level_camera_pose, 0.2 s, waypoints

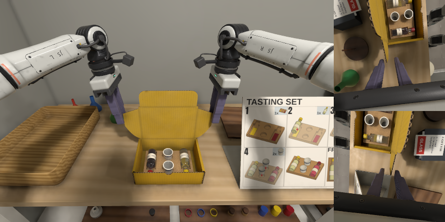R 168 325 448, -3 100 -1, -2 1 100, 30. L -161 326 443, 14 99 -1, 1 -1 -100, 30. Base. Camera 500, 0 56 83, 100 0 0
R542581362497600499498501600030 L460581361514599499501499400030 B500500500

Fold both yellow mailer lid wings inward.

R542587362497600499498501600024 L460586361514599499501499400024
